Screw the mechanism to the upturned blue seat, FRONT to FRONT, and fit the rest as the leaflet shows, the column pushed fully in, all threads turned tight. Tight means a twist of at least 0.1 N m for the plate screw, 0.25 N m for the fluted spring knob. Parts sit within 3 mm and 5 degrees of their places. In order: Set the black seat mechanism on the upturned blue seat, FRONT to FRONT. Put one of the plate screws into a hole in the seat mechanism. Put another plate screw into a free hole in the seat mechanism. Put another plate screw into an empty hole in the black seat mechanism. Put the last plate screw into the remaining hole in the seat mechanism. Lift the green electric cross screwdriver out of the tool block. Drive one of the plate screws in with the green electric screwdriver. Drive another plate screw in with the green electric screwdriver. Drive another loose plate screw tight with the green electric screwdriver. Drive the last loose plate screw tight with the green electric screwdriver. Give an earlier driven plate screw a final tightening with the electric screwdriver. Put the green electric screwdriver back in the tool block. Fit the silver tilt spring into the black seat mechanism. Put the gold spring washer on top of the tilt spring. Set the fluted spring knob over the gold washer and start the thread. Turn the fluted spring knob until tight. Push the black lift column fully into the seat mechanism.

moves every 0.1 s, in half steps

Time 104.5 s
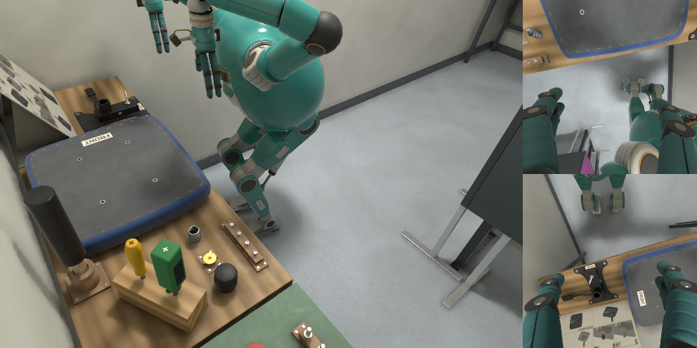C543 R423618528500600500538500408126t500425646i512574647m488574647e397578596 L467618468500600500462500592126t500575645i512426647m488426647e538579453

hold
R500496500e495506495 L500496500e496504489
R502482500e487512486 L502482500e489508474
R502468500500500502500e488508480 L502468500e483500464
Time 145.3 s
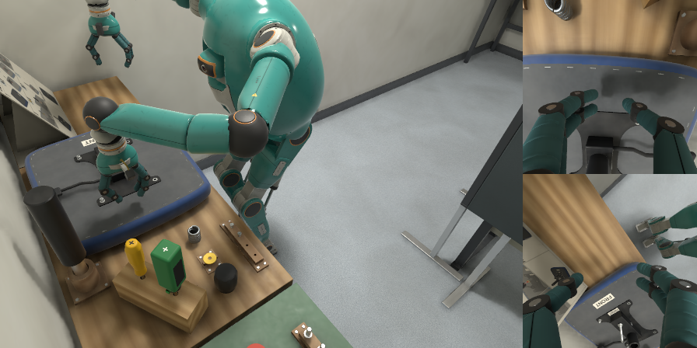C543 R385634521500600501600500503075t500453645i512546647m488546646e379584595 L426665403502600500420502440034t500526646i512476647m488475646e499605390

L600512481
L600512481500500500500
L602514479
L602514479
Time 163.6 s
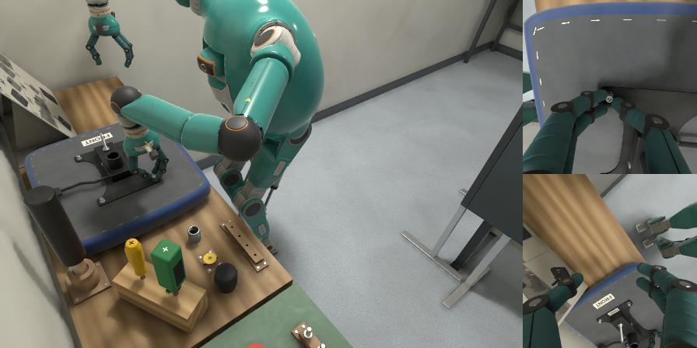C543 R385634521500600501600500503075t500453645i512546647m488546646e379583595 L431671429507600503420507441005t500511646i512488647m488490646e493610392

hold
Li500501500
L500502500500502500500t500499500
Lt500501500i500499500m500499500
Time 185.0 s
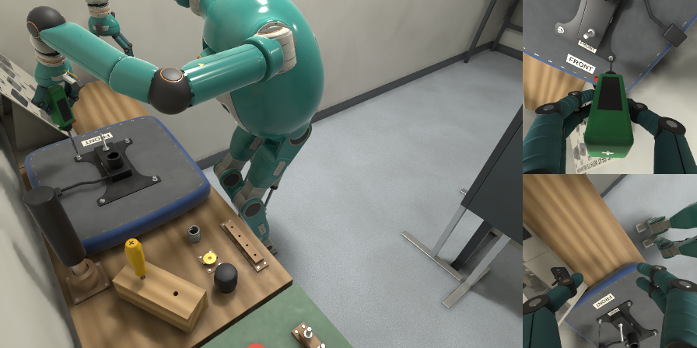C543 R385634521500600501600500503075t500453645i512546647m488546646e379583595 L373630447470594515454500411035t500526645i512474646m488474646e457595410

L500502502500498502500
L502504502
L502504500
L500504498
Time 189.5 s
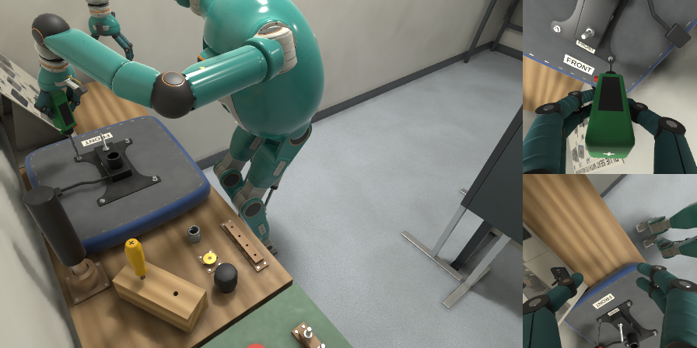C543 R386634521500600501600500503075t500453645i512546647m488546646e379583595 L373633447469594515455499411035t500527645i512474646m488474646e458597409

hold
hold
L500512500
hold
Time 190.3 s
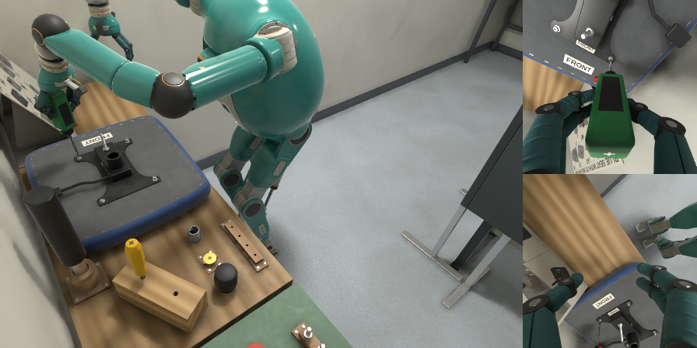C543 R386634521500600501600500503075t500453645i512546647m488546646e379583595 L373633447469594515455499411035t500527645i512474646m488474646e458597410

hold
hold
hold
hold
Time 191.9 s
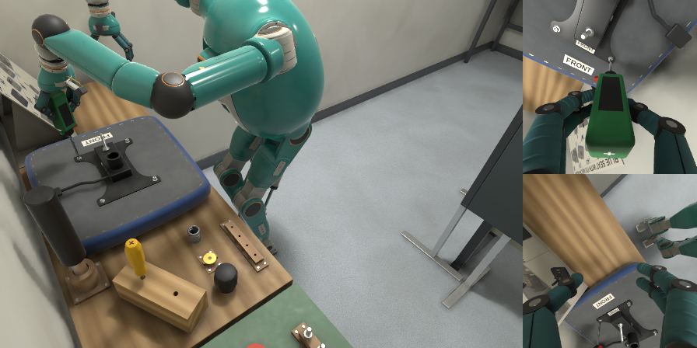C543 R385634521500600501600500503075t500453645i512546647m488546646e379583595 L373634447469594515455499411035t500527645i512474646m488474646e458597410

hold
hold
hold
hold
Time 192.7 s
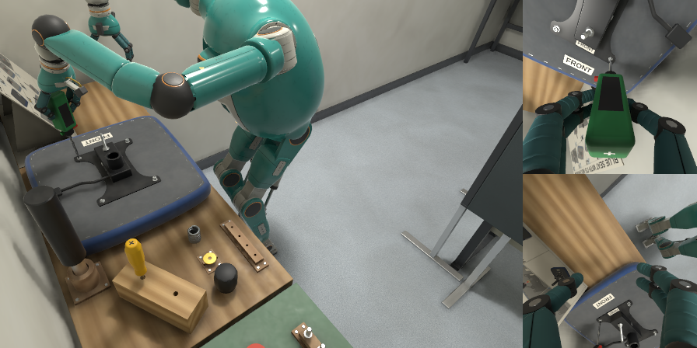C543 R385634521500600501600500503075t500453645i512546647m488546646e379583595 L373634447469594515455499411036t500527645i512474646m488474646e458597410

hold
hold
hold
hold
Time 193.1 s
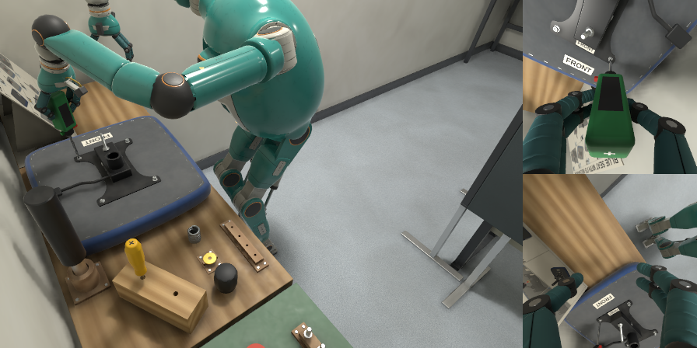C543 R385634521500600501600500503075t500453645i512546647m488546646e379583595 L373634447469594515455499411035t500527645i512474646m488474646e458597410

hold
hold
hold
hold
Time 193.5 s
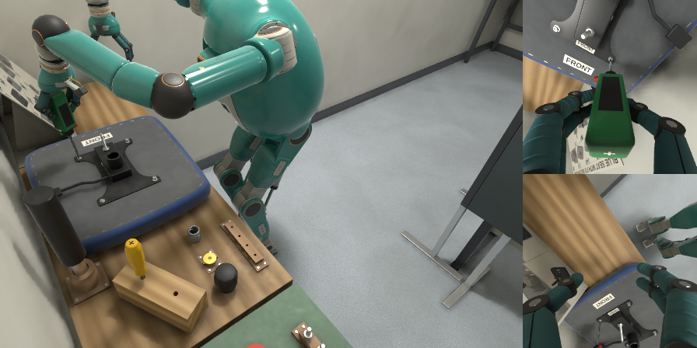C543 R385634521500600501600500503075t500453645i512546647m488546646e379583595 L373634447469594515455499411035t500527645i512474646m488474646e458597410

hold
hold
hold
hold
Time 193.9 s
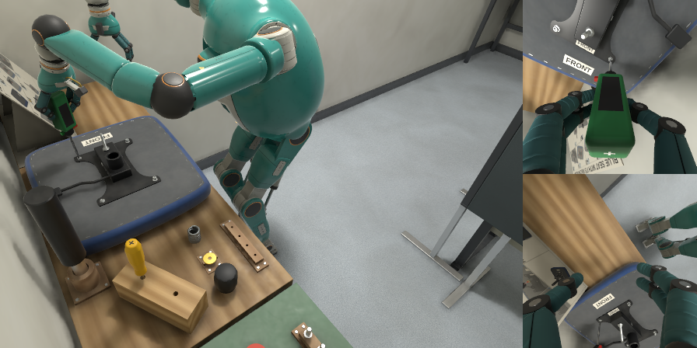C543 R385634521500600501600500503075t500453645i512546647m488546646e379583595 L373634447469594515455499411035t500527645i512474646m488474646e458597410

hold
hold
hold
hold
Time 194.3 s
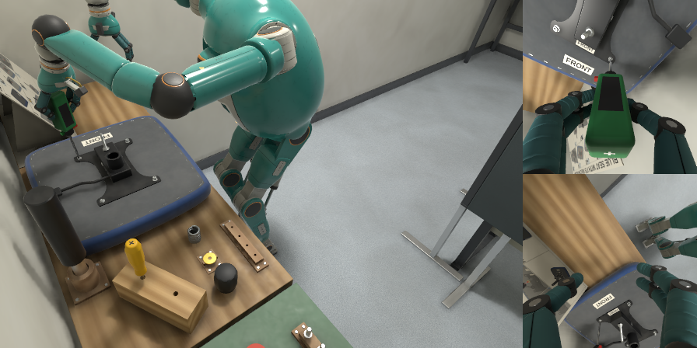C543 R385634521500600501600500503075t500453645i512546647m488546646e379583595 L373634447469594515455499411035t500527645i512474646m488474646e458597410

hold
hold
hold
hold
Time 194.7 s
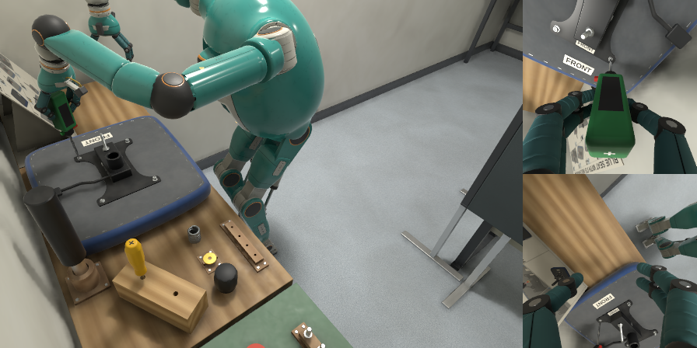C543 R385634521500600501600500503075t500453645i512546647m488546646e379583595 L373634447469594515455499411035t500527645i512474646m488474646e458597410

hold
hold
hold
Lt500468487
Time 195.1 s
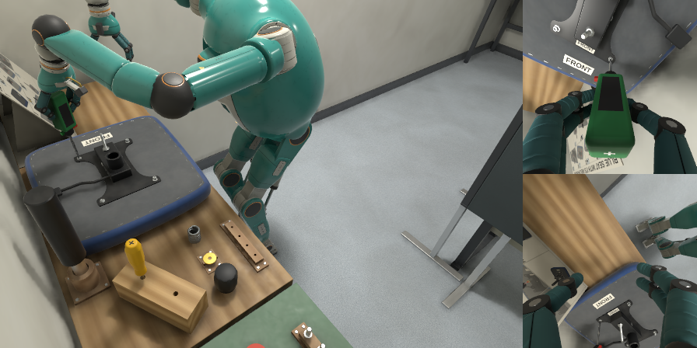C543 R385634521500600501600500503075t500453645i512546647m488546646e379583595 L373634447469594515456499410035t500527645i512474646m488474646e458597410

hold
L502502500500498498500
L502496500500494498500
L502494502500490500500
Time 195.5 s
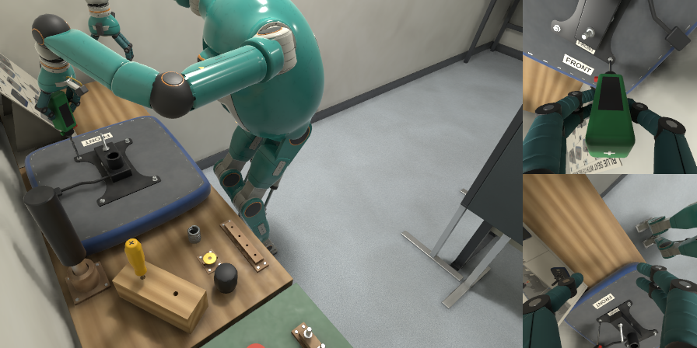C543 R385634521500600501600500503075t500453645i512546647m488546646e379583595 L373634447469594514458499409035t500527645i512474646m488474646e458597410

L500492502500490500500
L500484502502494500500
L503474504
L514474518500502500500
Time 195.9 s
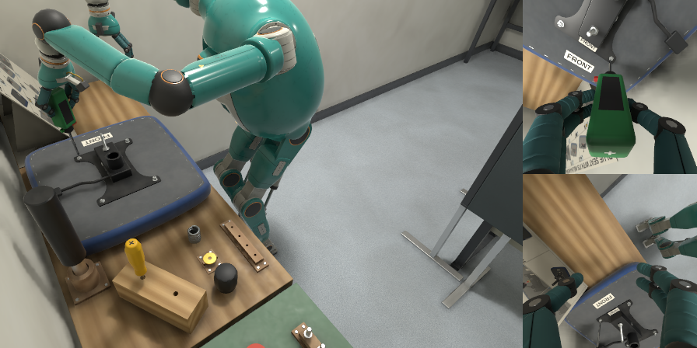C543 R385634521500600501600500503075t500453645i512546647m488546646e379583595 L373631448468594513463500407036t500527645i512474646m488474646e458595410

L527476536
L544482551500504500500
L560488558500506500500
L572494558500508500500
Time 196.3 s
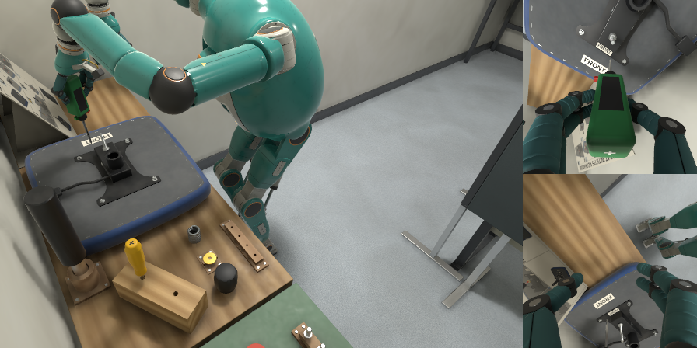C543 R385634521500600501600500503075t500453645i512546647m488546646e379583595 L383627458469594513460499408036t500527645i512474646m488474646e459594408

L575498551500508500500
L571502542e519494484
L560506529502504498500
L548510519502504498500
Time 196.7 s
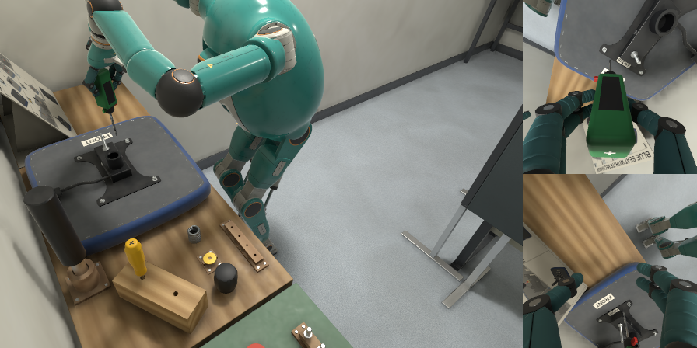C543 R385634521500600501600500503075t500453645i512546647m488546646e379584595 L398628467469594514456499410036t500527645i512474646m488474646e464593405

L535510512500504500500
L517506505500502500500
hold
hold
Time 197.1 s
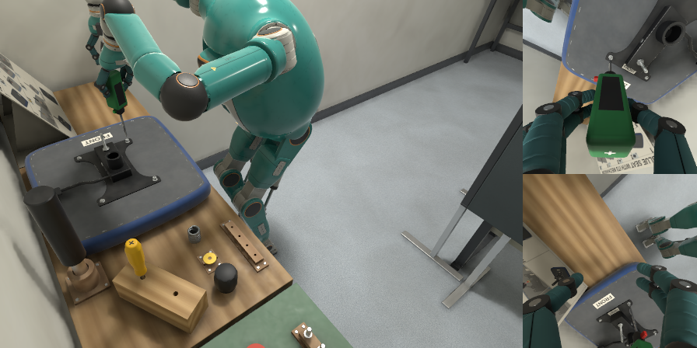C543 R385634521500600501600500503075t500453645i512546647m488546646e379583595 L402629469469594515455499411036t500527645i512474646m488474646e466594404

hold
L500502502498500500500
L502506502496500501500
L502506502
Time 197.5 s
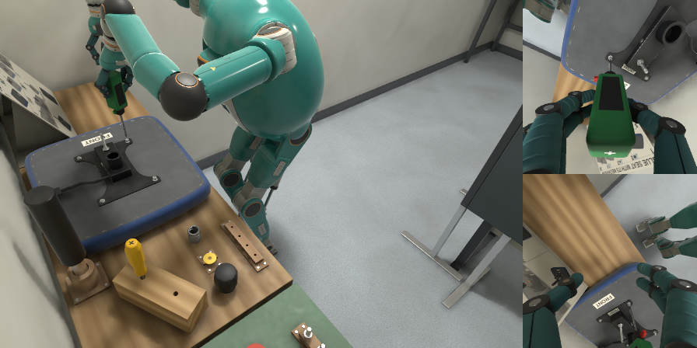C543 R385634521500600501600500503075t500453645i512546647m488546646e379584595 L403630469469594514455498411036t500527645i512474646m488474646e465594404

L500504502
L500506500
L500508500
L500506500
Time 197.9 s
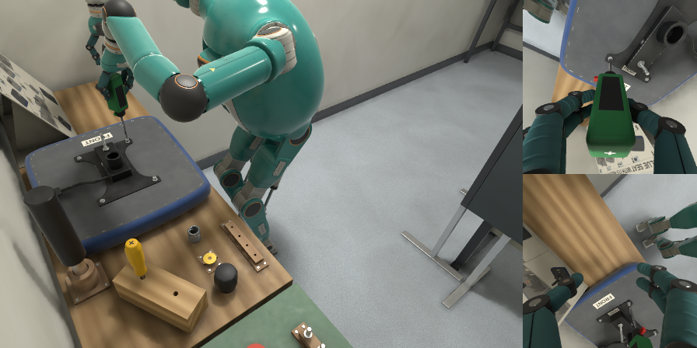C543 R385634521500600501600500503075t500453645i512546647m488546646e379584595 L403632469469594513455498411036t500527645i512474646m488474646e465595404

L500506500
L502508500
L502510500500498500500
hold
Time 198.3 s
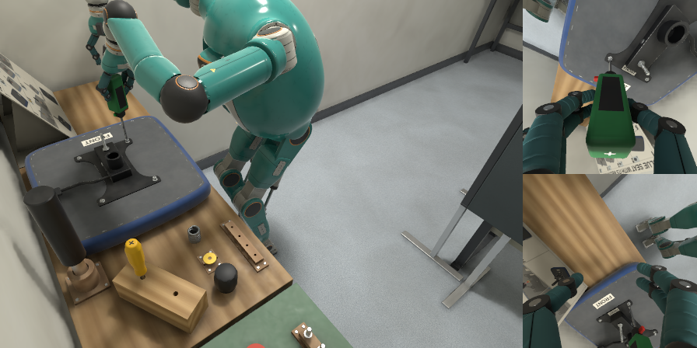C543 R386634521500600501600500503075t500453645i512546647m488546646e379583595 L402632469468594513455497411035t500527645i512474646m488474646e465595404

hold
hold
hold
hold
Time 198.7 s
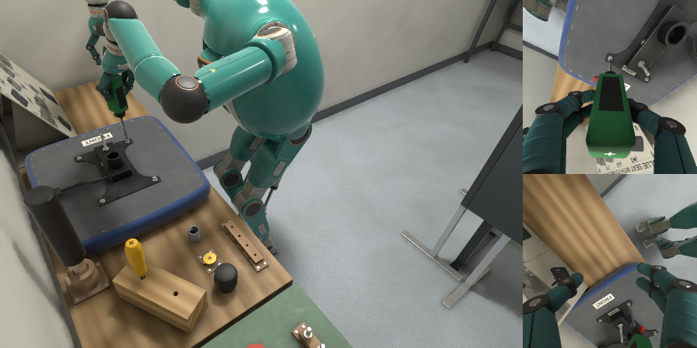C543 R385634521500600501600500503075t500453645i512546647m488546646e379584595 L402632469468594513456497410035t500527645i512474646m488474646e465596404

L500510500
hold
hold
Lt500467486i500526490m500526490
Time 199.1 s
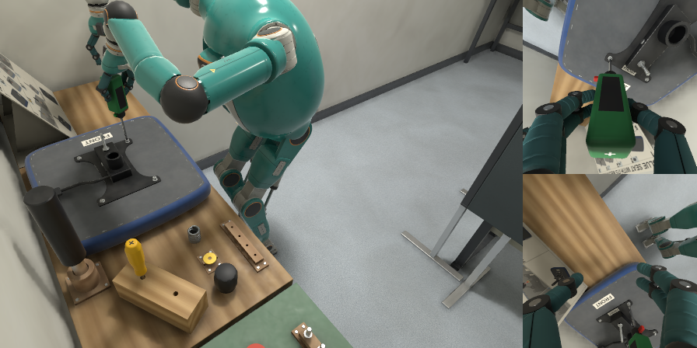C543 R386634521500600501600500503075t500453645i512546647m488546646e379584595 L402633469468594513456497410035t500527645i512474646m488474646e465596404

hold
hold
hold
hold
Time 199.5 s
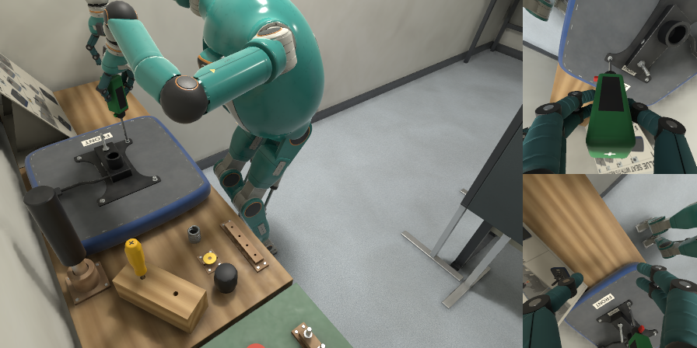C543 R385634521500600501600500503075t500453645i512546647m488546646e379584595 L402633469468594513456497410035t500527645i512474646m488474646e465596404

hold
L502510500
hold
hold
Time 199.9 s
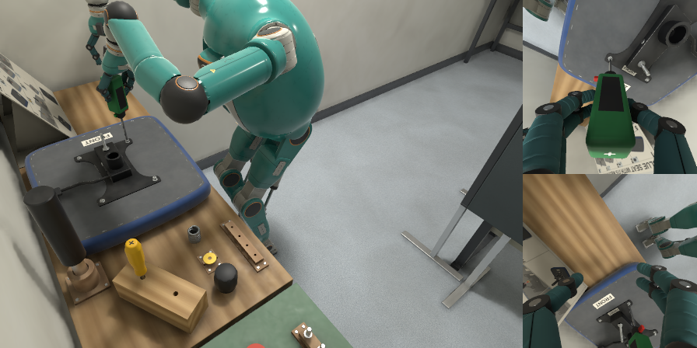C543 R386634521500600501600500503075t500453645i512546647m488546646e379584595 L402633469468594513456497410035t500527645i512474646m488474646e465596404

hold
hold
hold
hold
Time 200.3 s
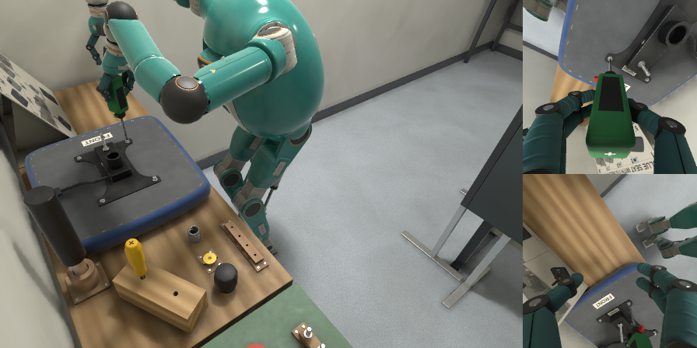C543 R385634521500600501600500503075t500453645i512546647m488546646e379584595 L402633469468594513456497410035t500527645i512474646m488474646e465596404

hold
hold
L500510498
hold
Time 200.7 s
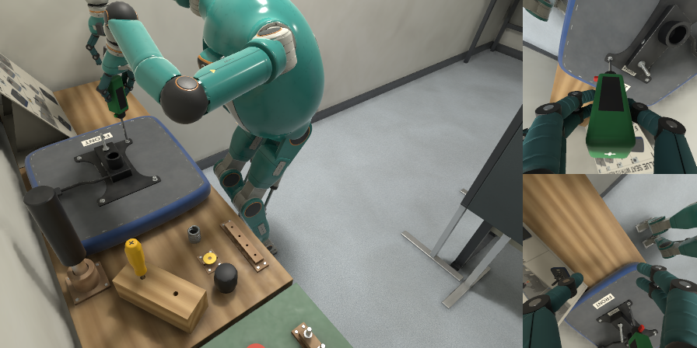C543 R385634521500600501600500503075t500453645i512546647m488546646e379584595 L402633469468594513456497410035t500527645i512474646m488474646e465596404

hold
hold
L502510500
hold
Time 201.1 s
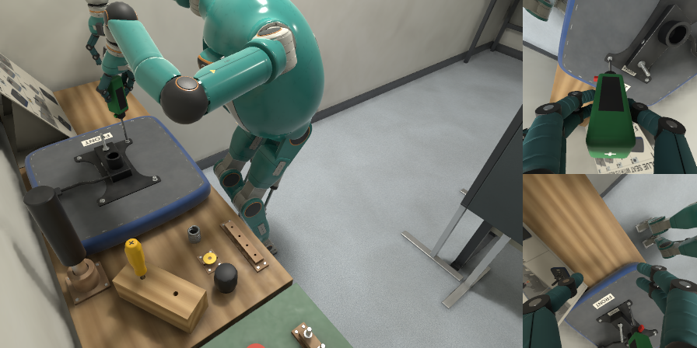C543 R385634521500600501600500503075t500453645i512546647m488546646e379584595 L402633469468594513456497410035t500527645i512474646m488474646e465596404

hold
hold
hold
hold
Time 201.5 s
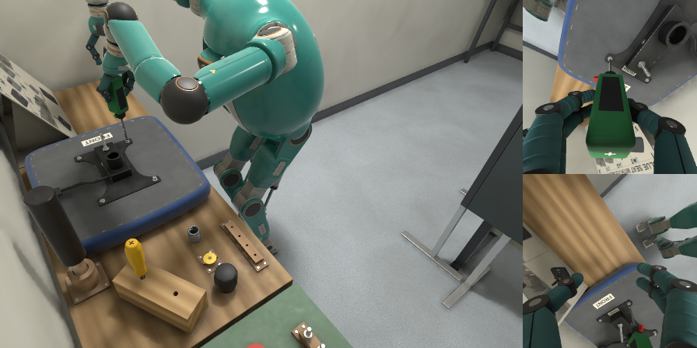C543 R385634521500600501600500503075t500453645i512546647m488546646e379584595 L402633469468594513456497410035t500527645i512474646m488474646e465596404

hold
hold
hold
L500510500
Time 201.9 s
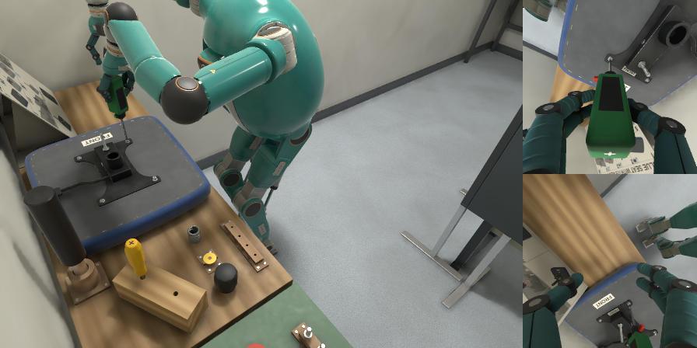C543 R385634521500600501600500503075t500453645i512546647m488546646e379584595 L402633469468594513456497410035t500527645i512474646m488474646e465596404

hold
hold
hold
hold
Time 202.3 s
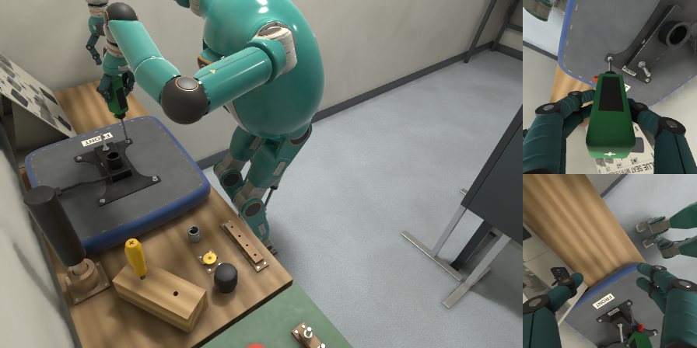C543 R385634521500600501600500503075t500453645i512546647m488546646e379584595 L402634469468594513456497410035t500527645i512474646m488474646e465596404

hold
hold
hold
hold
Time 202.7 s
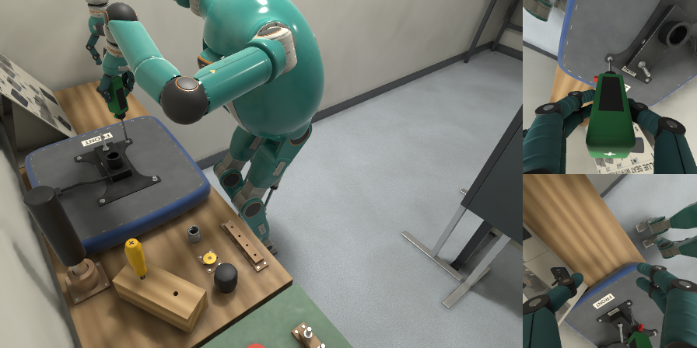C543 R385634521500600501600500503075t500453645i512546647m488546646e379584595 L402634469468594513456497410035t500527645i512474646m488474646e465596404

hold
hold
hold
hold
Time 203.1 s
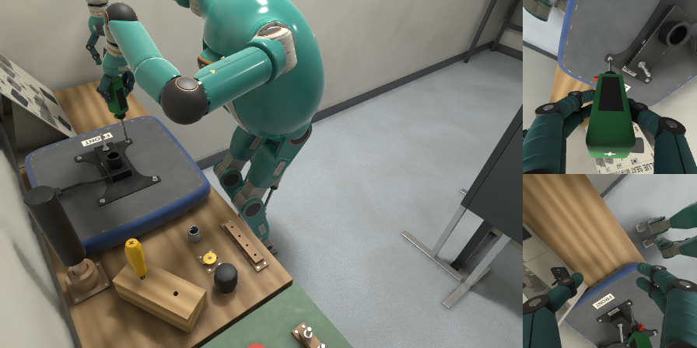C543 R385634521500600501600500503075t500453645i512546647m488546646e379584595 L402634469468594513456497410035t500527645i512474646m488474646e465596404

hold
L502508500
hold
hold
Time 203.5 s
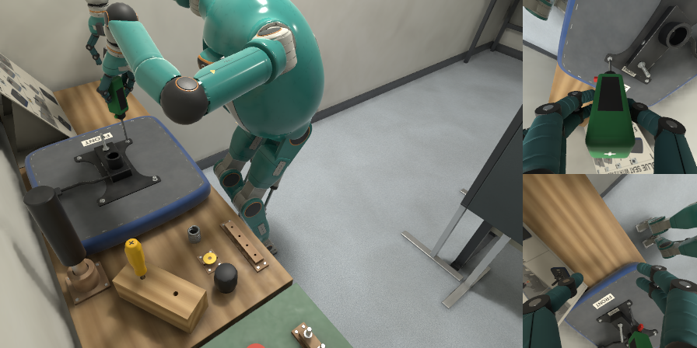C543 R385634521500600501600500503075t500453645i512546647m488546646e379584595 L402634469468594513457498410035t500527645i512474646m488475646e465596404

hold
hold
hold
hold
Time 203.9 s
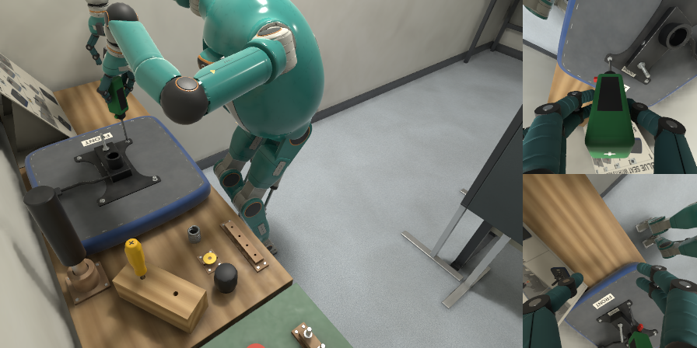C543 R385634521500600501600500503075t500453645i512546647m488546646e379584595 L402634469468594513458498409035t500527645i512474646m488475646e465596404

hold
hold
L502502500500502498500
L502498500500498498500
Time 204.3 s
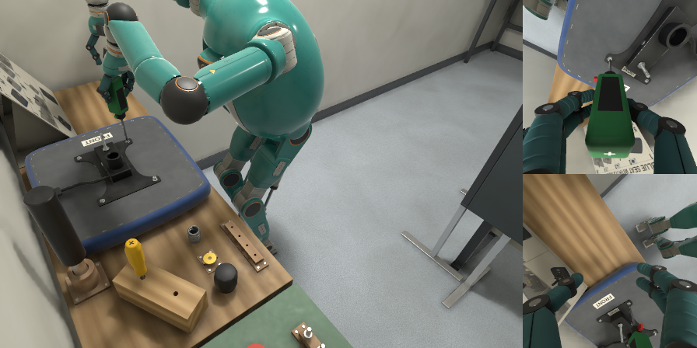C543 R385634521500600501600500503075t500453645i512546647m488546646e379584595 L402634469468594513458498409035t500527645i512474646m488474646e465596404

L500496502500492500500
L500494502500490500500
L500486502
L504478497
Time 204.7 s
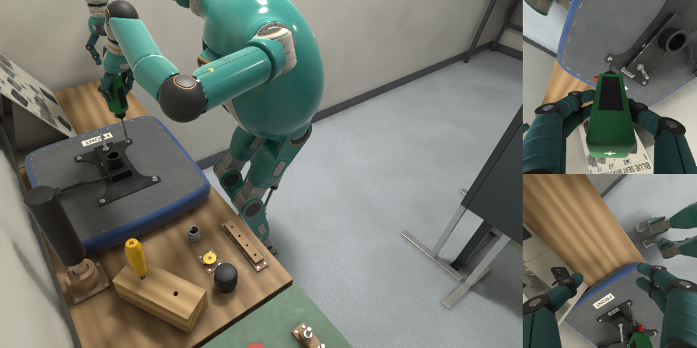C543 R385634521500600501600500503075t500453645i512546647m488546646e379583595 L403632469468594511463498407035t500527645i512474646m488474646e464595404

L514478479500502500500
L529482458
L543488439500504500500
L553492427
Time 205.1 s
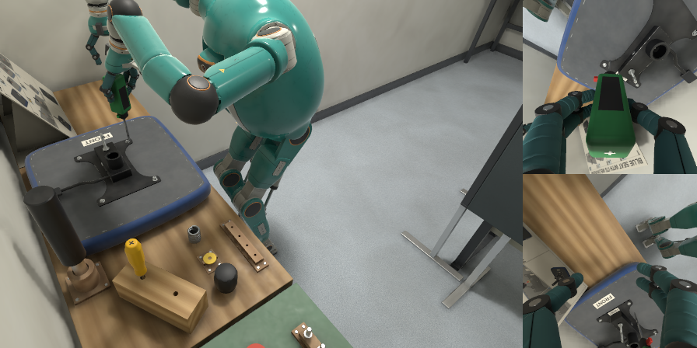C543 R385634521500600501600500503075t500453645i512546647m488546646e379583595 L408629461468594511461498408035t500527645i512474646m488474646e474593399

L558496418500504500500
L560498418500506500500e611486463
L560498420500506500500
L559498422500506500500
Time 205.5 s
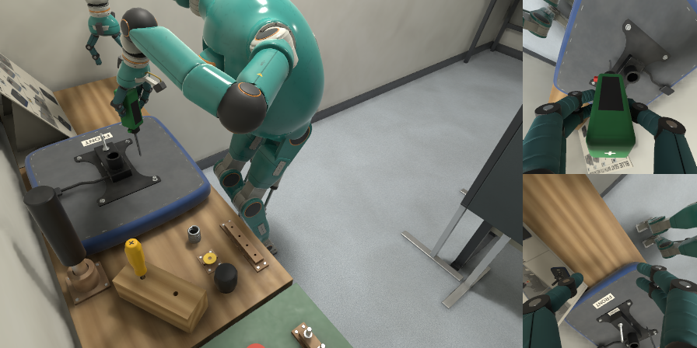C543 R385634521500600501600500503075t500453645i512546647m488546646e379583595 L422628443468594513458498409035t500527645i512474646m488474646e498591390

L552500431
L544500443500504498500
L532504455
L522506467
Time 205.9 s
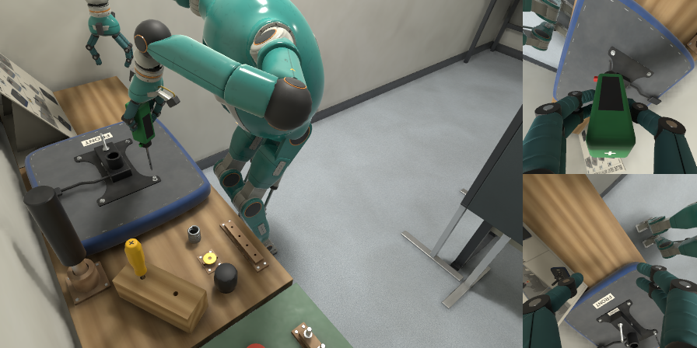C543 R385634521500600501600500503075t500453645i512546647m488546646e379583595 L432629430469594514455498411035t500527645i512474646m488474646e516587390

L513504483
L504500497498500500500
hold
L500498500
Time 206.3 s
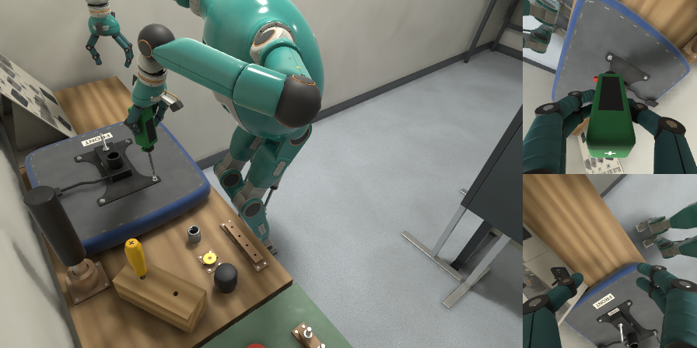C543 R385634521500600501600500503075t500453645i512546647m488546646e379584595 L433630428469594513455497411035t500527645i512474646m488474646e519586390

hold
L500500498
L500504498
L500506500
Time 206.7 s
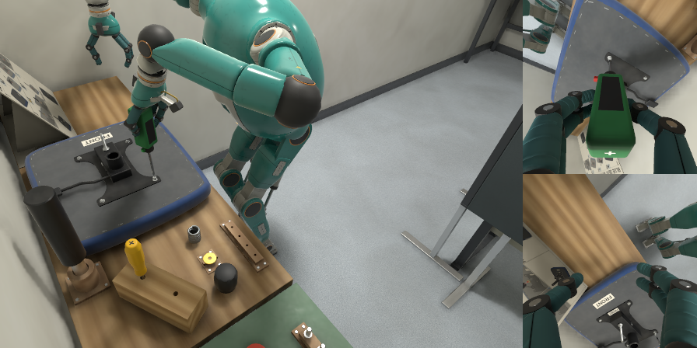C543 R385634521500600501600500503075t500453645i512546647m488546646e379583595 L433630427469594513455498411035t500527645i512474646m488474646e519586390

L500504500
L500504500
L500506500
L500508500
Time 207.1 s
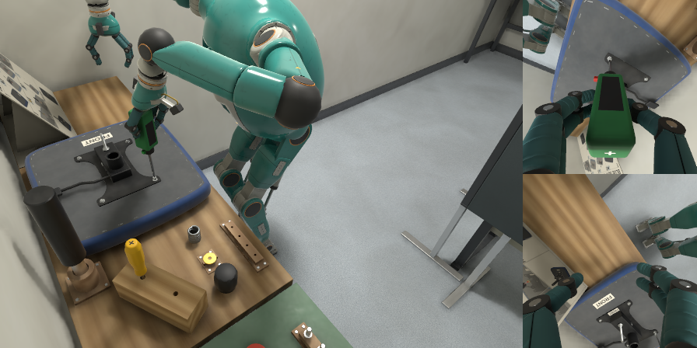C543 R385634521500600501600500503075t500453645i512546647m488546646e379583595 L433632427469594513455497411035t500527645i512474646m488474646e519587390

L500508500
L500506500t500467485i500526491m500526491
L500510500
hold
